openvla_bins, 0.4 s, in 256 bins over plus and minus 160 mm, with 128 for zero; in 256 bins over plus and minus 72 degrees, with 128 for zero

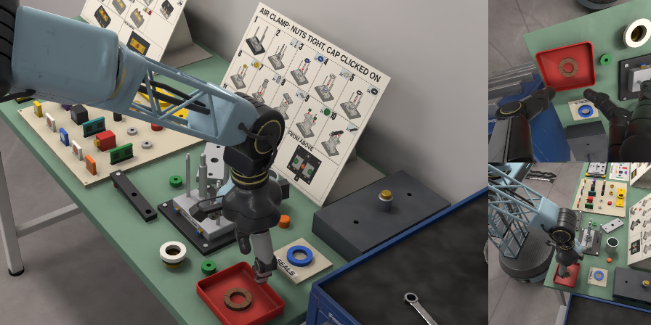R 14 164 1263, 3 79 61, -34 -57 75, 51, tips 0 -38 176, 30 122 159, 0 36 178, -30 123 159. Base. Camera 981, 4 -80 -60

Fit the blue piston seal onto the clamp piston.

171 112 156 128 76 94 55 128 132 128 128 127 129 128 123 127 128 127 129 128 128 128
